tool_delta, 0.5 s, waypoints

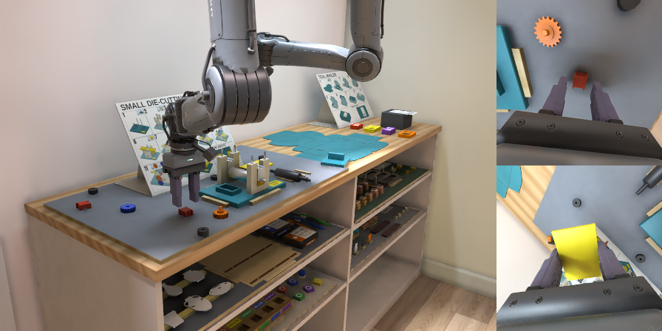R -19 254 1444, 4 92 39, 20 38 -90, 57. L -155 413 1053, 0 100 0, -74 0 -67, 40. Base. Camera 1307, 0 30 96, 100 0 0

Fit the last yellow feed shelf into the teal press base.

R471621451486478426491 L500500500 B500500500
